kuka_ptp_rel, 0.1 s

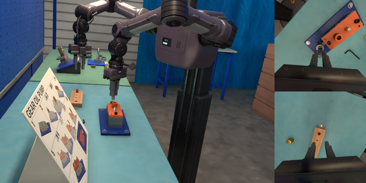R joints 136 69 -142 111 -77 11 -135, 423 -377 1003, 0 0 -100, -99 15 0, 29. L joints 105 -2 -112 94 -66 14 -70, 406 -72 952, 0 0 -100, 97 26 0, 13. Torso joints 768. Base. Camera 1094 874 1343, -63 -72 -30, -77 63 11

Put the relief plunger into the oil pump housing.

L: PTP_REL {A1 -0.43, A2 -0.21, A3 -0.33, A4 -0.26, A5 0.29, A6 -0.34, A7 -0.05}
L: GRIP(8.3)
